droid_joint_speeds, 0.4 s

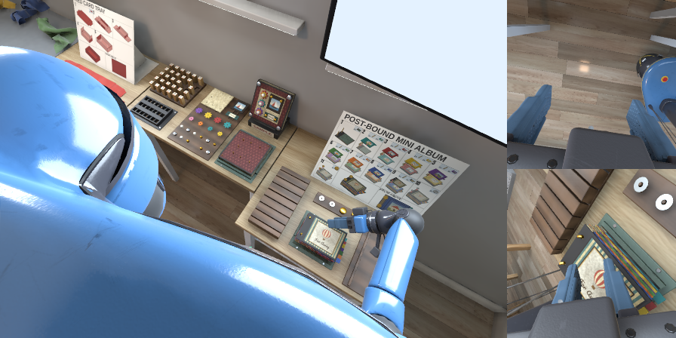R joints 0 6 79 41 -97 -47, 433 -73 112, -17 65 -74, 69 -46 -56, 30. L joints 70 27 76 0 -103 -70, 258 698 200, 0 0 -100, 0 -100 0, 94. Torso joints 831. Base. Camera 85 35 938, 40 25 -88, 54 -84 0

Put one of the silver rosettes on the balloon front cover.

[-0.33, 0.23, -0.15, -0.45, 0.07, -0.22, 0.68, 0.00, 0.00, 0.00, 0.00, 0.00, 0.00, 0.00, 0.000, 0.000, 0.000, 0.000]
